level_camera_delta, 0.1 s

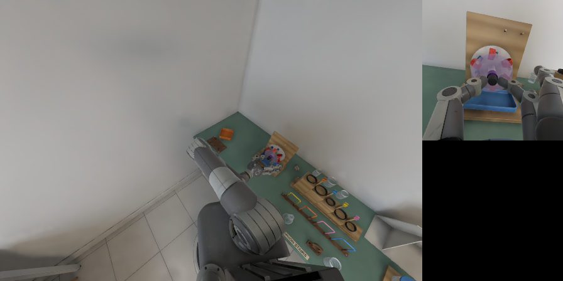R 405 880 518, 81 -2 58, 58 -11 -81, 19, tips 0 -23 175, 30 95 177, 0 20 178, -30 95 176. Base. Camera 998, 0 79 62, 100 0 0

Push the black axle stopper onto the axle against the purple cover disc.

R496500497500500500508t500495500i500509495m500506500r500509495 B500500500
